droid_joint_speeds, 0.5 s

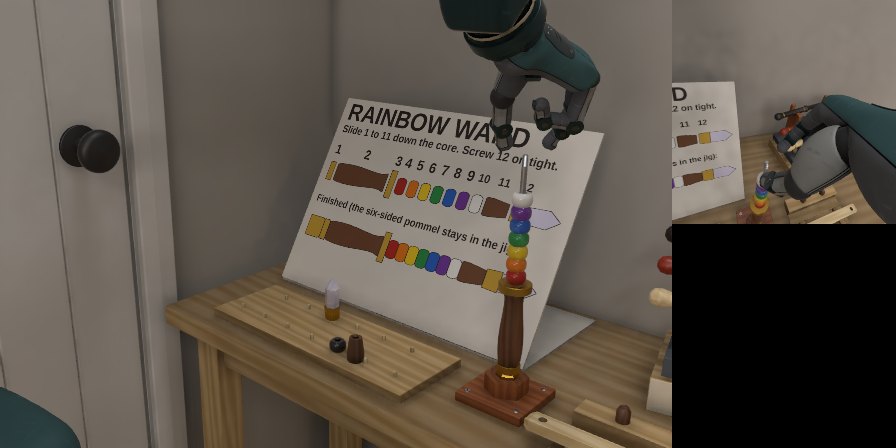R joints 30 16 111 7 44, 592 -269 296, 45 22 -86, 44 -90 0, 17, tips 15 24 125, 15 70 126, 7 44 73. Torso joints 632. Camera -128 -325 434, 90 32 -31, 33 -94 0

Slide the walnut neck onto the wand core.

[-0.27, 0.04, 0.22, -0.26, 0.01, 0.82, 0.000, 0.000, 0.000, 0.000, 0.000, 0.000, 0.000, 0.000, 0.003, 0.000]
